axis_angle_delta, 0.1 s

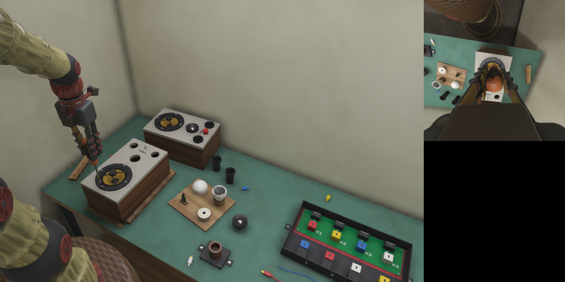R 326 251 303, 1 2 -100, -30 95 2, 31. Base. Camera -30 -477 954, 61 45 -65, 59 -81 0

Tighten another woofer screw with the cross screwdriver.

position: 0.0 0.0 -0.6; rotation: 0.03 -0.05 -1.00 7.0; gripper: 0.1
base: 0.0 0.0 0.0
